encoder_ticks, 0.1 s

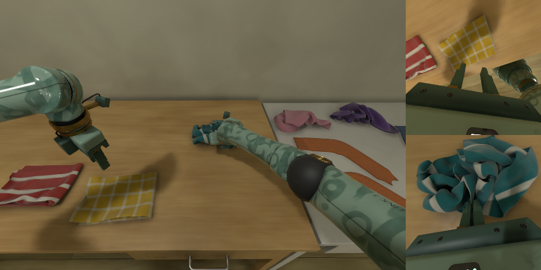R joints 65 1 -75 34 55 -50 47, 680 -73 820, 54 9 -84, 17 -99 0, 4. L joints 94 60 -90 117 124 -109 58, 418 272 1032, 0 0 -100, -57 -82 0, 35. Torso joints 369. Base. Head 0 45. Camera 137 0 1408, 71 0 -71, 0 -100 0
2786,2058,1198,2429,2678,1477,2581,4,3123,2729,1021,3379,3456,812,2703,35,369,0,0,2048,2048,2559

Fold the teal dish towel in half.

2786,2060,1198,2436,2677,1473,2585,0,3123,2729,1021,3379,3456,812,2703,35,369,0,0,2048,2047,2560
